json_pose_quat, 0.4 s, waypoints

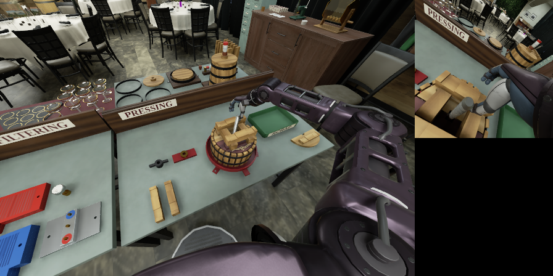R 564 -270 1007, -3 17 -98, 99 16 0, 56, tips 13 5 105, 20 73 105, 6 74 105, -8 34 56, -18 33 50. Base. Head -14 52. Camera 123 -22 1446, 60 -15 -78, -25 -97 0
{"arm": {"position": [0.564, -0.270, 1.007], "rotation": [0.067, -0.646, -0.758, -0.057], "gripper": 0.056, "thumb": [0.013, 0.005, 0.105], "index": [0.020, 0.073, 0.105], "middle": [0.006, 0.074, 0.105], "ring": [-0.008, 0.034, 0.056], "little": [-0.018, 0.033, 0.050]}, "base": [0.000, 0.000, 0.000], "head": [-0.251, 0.901]}

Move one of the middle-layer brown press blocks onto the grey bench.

{"arm": {"position": [0.565, -0.269, 1.002], "index": [0.020, 0.074, 0.105]}}
